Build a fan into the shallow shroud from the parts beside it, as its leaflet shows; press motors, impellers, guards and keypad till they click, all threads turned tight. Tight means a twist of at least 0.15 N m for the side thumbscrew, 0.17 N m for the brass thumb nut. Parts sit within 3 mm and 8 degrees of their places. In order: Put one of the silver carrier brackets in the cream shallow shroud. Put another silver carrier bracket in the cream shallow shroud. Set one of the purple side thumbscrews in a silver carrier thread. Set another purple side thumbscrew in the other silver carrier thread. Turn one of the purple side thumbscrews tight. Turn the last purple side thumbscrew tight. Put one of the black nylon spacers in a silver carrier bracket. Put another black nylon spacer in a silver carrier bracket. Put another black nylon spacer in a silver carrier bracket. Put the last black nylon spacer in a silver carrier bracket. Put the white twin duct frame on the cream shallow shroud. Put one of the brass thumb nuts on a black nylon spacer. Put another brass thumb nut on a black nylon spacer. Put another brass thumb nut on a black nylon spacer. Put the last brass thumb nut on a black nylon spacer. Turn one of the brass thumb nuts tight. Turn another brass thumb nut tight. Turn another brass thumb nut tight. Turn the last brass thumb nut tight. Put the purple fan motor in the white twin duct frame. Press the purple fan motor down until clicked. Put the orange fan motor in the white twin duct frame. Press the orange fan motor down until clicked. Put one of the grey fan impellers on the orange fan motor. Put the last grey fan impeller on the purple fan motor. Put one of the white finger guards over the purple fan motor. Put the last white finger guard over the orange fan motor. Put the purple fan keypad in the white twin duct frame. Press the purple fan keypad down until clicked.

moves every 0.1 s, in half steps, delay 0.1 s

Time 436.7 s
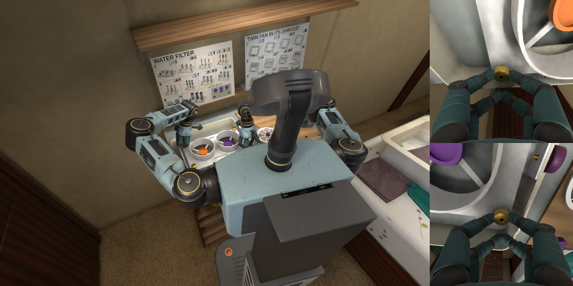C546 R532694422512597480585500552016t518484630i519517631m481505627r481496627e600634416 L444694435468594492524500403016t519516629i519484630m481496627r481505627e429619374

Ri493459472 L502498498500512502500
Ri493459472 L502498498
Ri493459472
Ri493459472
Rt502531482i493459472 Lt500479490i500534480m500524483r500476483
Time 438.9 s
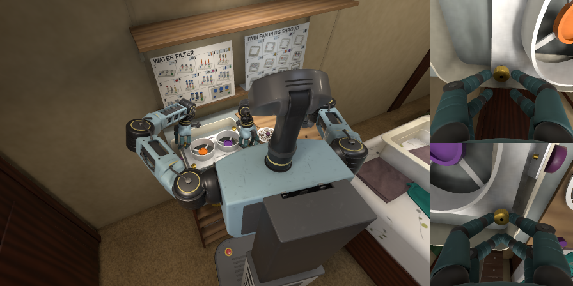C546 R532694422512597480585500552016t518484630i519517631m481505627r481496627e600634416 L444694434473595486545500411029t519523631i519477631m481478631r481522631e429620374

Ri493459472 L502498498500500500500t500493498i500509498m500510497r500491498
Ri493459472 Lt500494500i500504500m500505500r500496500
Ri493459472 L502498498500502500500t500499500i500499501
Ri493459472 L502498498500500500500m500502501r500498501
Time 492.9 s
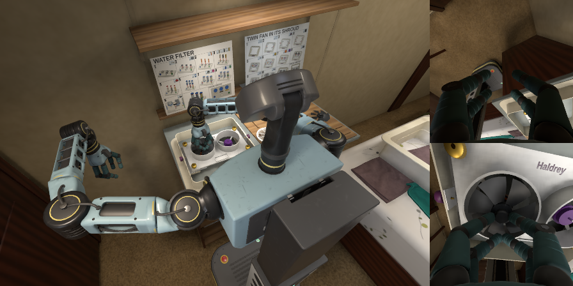C546 R475686421507599488586500552018t519483631i519518631m481508627r481494627e548631420 L386667374517598499508500600032t519524631i519476631m481476631r481524631e407618304

R502508499i503486495
Ri503486495
Ri503486495
Ri503486495
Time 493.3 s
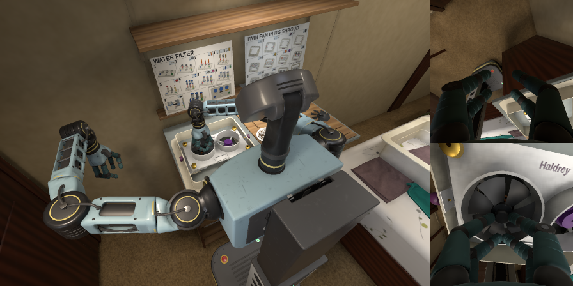C546 R475688421507599488586500552019t518483631i519518631m481508627r481494627e548632419 L386667374517598499508500600032t519524631i519476631m481476631r481524631e407618304

Ri503486495
Ri503486495
Ri503486495
Ri503486495
R507498498i503486495
Ri503486495
Ri503486495
Ri503486495
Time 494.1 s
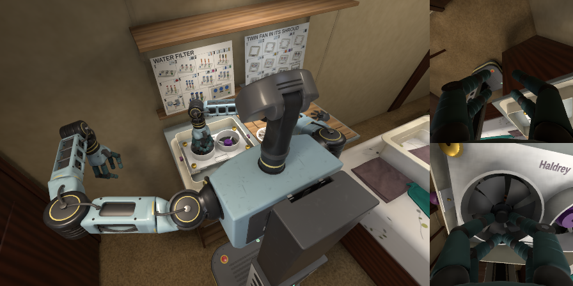C546 R475688421506599489586500552019t518483631i519518631m481508627r481494627e548632420 L386667374517598499508500600032t519524631i519476631m481476631r481524631e407618304

Ri503486495
Ri503486495
Ri503486495
R504502499t500513495i503481492m500494497r500506497
R504508499i503480492m500492497r500507497
R504514499t500514495i503480492
R504518499i503480492r500507497
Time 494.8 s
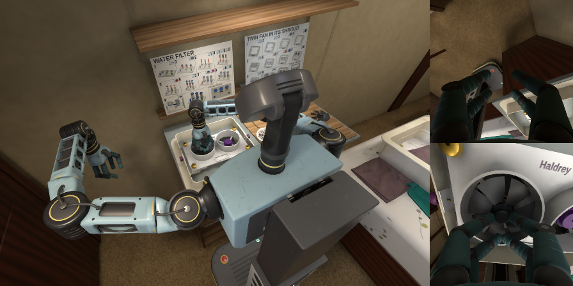C546 R475689421506599489586500552018t518483631i519518631m481507627r481495627e548632420 L386667374517598499508500600032t519524631i519476631m481476631r481524631e407618304

R504524499i503480492
R504528499i503480492r500507496
R504530499
hold
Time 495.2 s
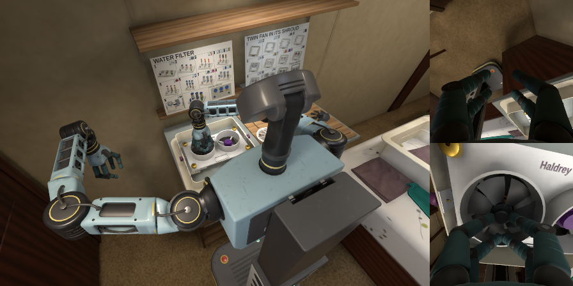C546 R475689421506599490586501552018t518483631i519518630m481507627r481495627e548632420 L386667373517599499509500600032t519524631i519476631m481476631r481524631e406618304

hold
R504518499
R506508500
R506500500
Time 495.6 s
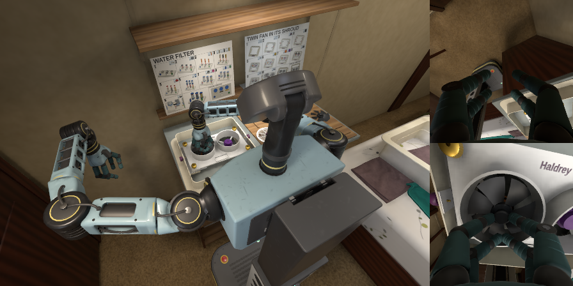C546 R475689421505599490586500552018t518483631i519518630m481507627r481495627e548632420 L386667373517599499508500600032t519524631i519476631m481476631r481524631e406618304

R506492500
hold
R505492497
hold
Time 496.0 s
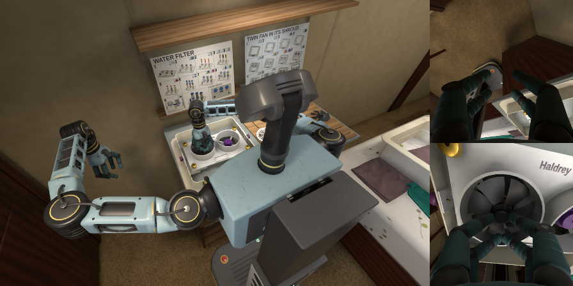C546 R475689421506599489586500552018t518483631i519517631m481507627r481495627e548632420 L385667374517598499508500600032t519524631i519476631m481476631r481524631e407618304

hold
hold
R505498497
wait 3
R505496497500502500500t500509497i500488496m500496498r500504498
R505494497501504498500t500501500i500498500m500499500r500501500
R504494499501502498500t500498500i500502500m500502500r500498500
